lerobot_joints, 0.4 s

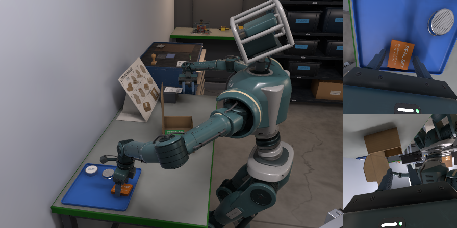R joints 78 47 -89 52 -29 107 -112, 470 -269 173, -45 81 -37, -87 -49 -1, 40. L joints 99 76 -125 103 -103 55 -135, 431 434 26, 20 4 -98, 24 -97 1, 74. Torso joints 384. Base. Camera -200 1126 863, 43 -77 -48, -87 -49 -1
{"right_j1.pos": 77.7, "right_j2.pos": 47.1, "right_j3.pos": -89.5, "right_j4.pos": 51.9, "right_j5.pos": -28.8, "right_j6.pos": 107.4, "right_j7.pos": -111.5, "right_grip.pos": 36, "left_j1.pos": 99.5, "left_j2.pos": 76.5, "left_j3.pos": -125.3, "left_j4.pos": 102.6, "left_j5.pos": -102.6, "left_j6.pos": 54.9, "left_j7.pos": -135.0, "left_grip.pos": 67, "t1.pos": 384.1, "forward.pos": 0.0, "left.pos": 0.0, "turn_left.pos": 0.0}

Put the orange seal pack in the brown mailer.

{"right_j1.pos": 77.1, "right_j2.pos": 47.1, "right_j3.pos": -88.4, "right_j4.pos": 51.7, "right_j5.pos": -29.5, "right_j6.pos": 107.6, "right_j7.pos": -111.4, "right_grip.pos": 36, "left_j1.pos": 94.8, "left_j2.pos": 76.2, "left_j3.pos": -121.5, "left_j4.pos": 101.8, "left_j5.pos": -103.5, "left_j6.pos": 54.5, "left_j7.pos": -134.9, "left_grip.pos": 62, "t1.pos": 385.8, "forward.pos": 0.0, "left.pos": 0.0, "turn_left.pos": 0.0}
